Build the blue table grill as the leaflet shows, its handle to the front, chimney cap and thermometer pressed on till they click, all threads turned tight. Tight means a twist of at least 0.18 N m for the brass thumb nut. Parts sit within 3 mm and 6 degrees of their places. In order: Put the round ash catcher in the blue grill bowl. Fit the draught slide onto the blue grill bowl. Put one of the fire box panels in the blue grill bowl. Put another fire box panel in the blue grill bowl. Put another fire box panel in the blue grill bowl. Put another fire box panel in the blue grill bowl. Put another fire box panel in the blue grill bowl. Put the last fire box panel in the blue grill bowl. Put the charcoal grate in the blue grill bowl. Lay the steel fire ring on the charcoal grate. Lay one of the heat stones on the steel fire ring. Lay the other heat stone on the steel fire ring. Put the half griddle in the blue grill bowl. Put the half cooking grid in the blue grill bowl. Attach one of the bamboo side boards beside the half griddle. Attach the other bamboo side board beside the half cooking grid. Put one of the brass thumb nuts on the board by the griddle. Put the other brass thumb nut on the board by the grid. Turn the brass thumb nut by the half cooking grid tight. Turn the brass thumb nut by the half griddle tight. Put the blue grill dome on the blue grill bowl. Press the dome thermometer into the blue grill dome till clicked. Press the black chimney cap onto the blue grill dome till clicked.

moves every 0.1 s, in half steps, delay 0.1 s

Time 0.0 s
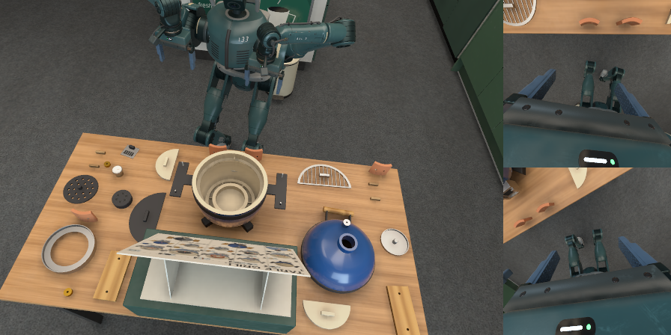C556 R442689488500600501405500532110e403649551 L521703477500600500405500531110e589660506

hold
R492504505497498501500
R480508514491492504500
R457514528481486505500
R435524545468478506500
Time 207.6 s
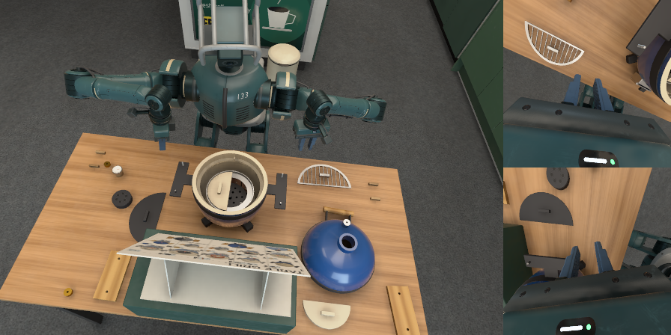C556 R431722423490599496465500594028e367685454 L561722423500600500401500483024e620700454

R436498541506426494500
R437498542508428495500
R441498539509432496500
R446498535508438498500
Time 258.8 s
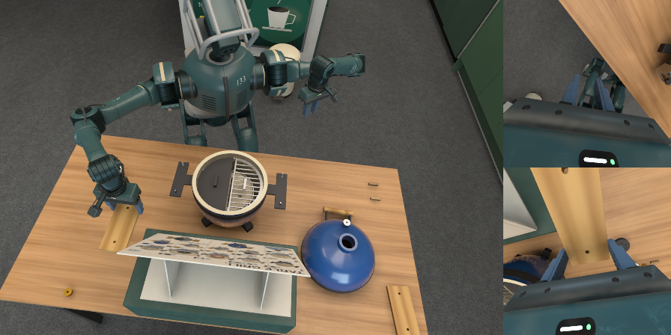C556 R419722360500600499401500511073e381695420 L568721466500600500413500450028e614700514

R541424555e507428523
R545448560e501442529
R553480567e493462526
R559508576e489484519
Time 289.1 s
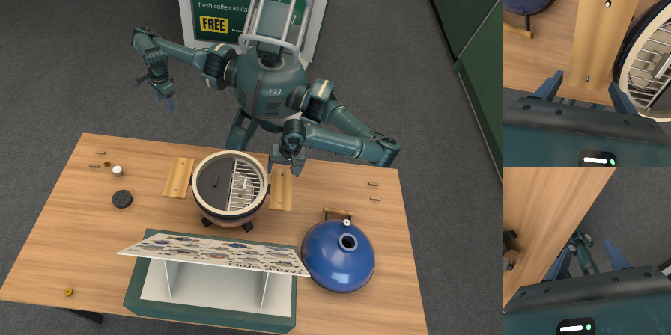C556 R426727472500600501432499574058e400700536 L542728400500600499400500508085e614692401

R412550445499536502500 L574476528501506498500
R412552445499536502500 L595486536500508500500
R412552445499534502500e494494471 L602492540500508500500
R410552444497534501500e495488462 L596496539500508500500
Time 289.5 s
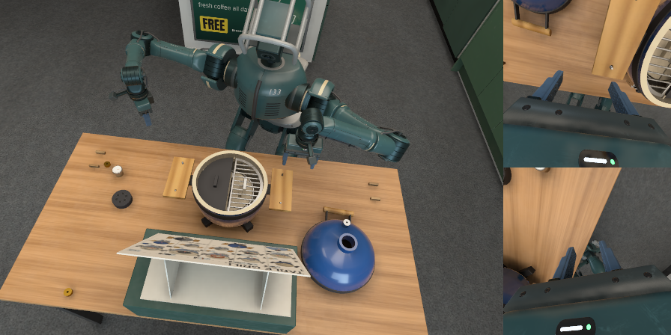C556 R407739460501600501454499589044e399701532 L557722406501600499401501512085e626694409

R410552444497536501500 L571498529501506498500
R412552445499536502500 L545498518501504498500
R410552444499536502500 L523500509
R414550446497534501500
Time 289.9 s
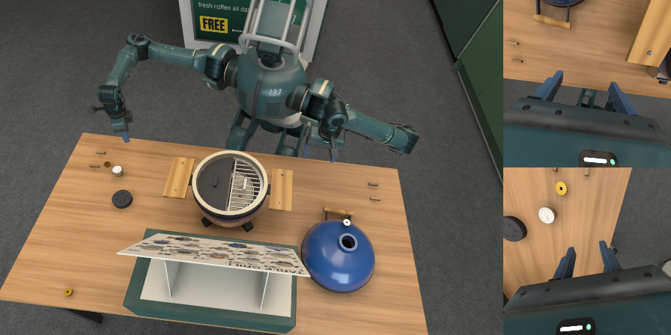C556 R388750449501600501479499598044e398699522 L573721413500600499401500517085e639700420

R419548449497532501500
R428544452497528501500
R447530464499520502500
R467518478499512502500
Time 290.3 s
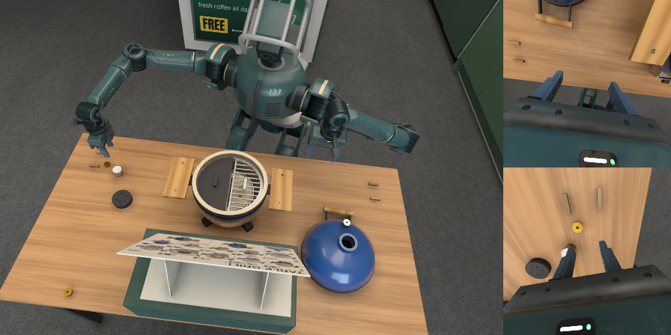C556 R370761438501600500503500600044e398701507 L573722413501600499402501517085e639701421

R486508489497506501500
hold
hold
hold
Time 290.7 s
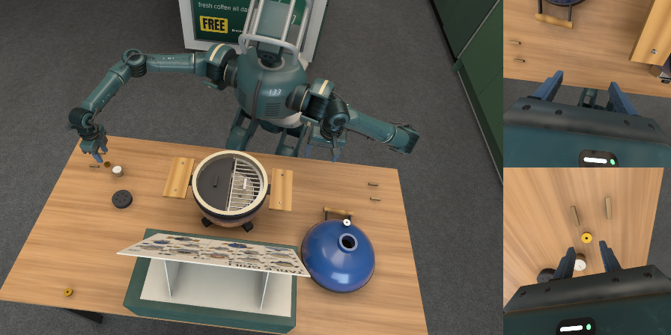C556 R366764435500600500509500600044e399702503 L573722413501600499401501517085e639701421

hold
R499510497
R499522497500502500500
R499538497
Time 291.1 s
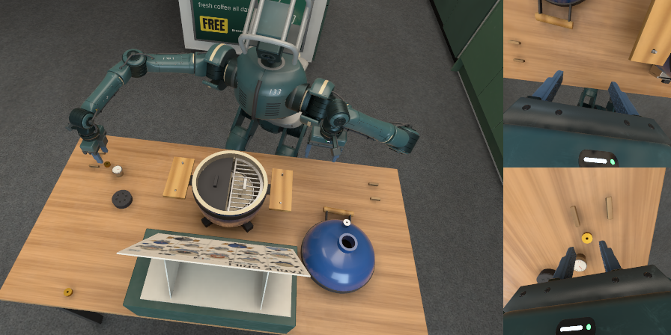C556 R366765435500600500509500600044e398702503 L573722413501600500401501517085e639701421

R500548500
R500550500
R500546500e501508491
R498534499e500506488
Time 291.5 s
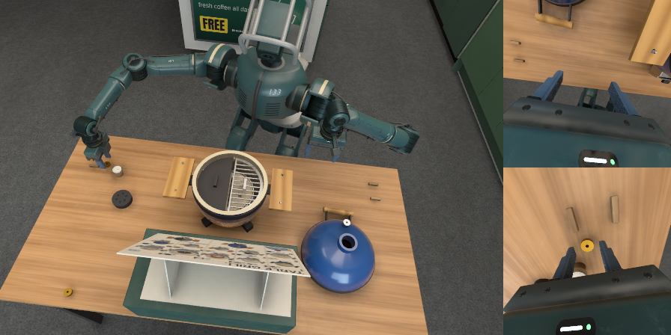C556 R366776435500600500509500600044e398706501 L573722413501600500401501517085e639701421

R498520499
R500510500500500500500 L500500500
hold
hold
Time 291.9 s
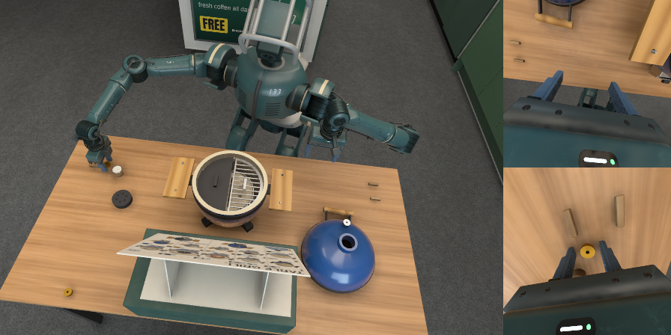C556 R366779435500600500509500600044e399706500 L573722413501600500401501517085e639700421

R500500500500500500460
R500500500500500500460
R500500500500500500460
R500500500500500500466
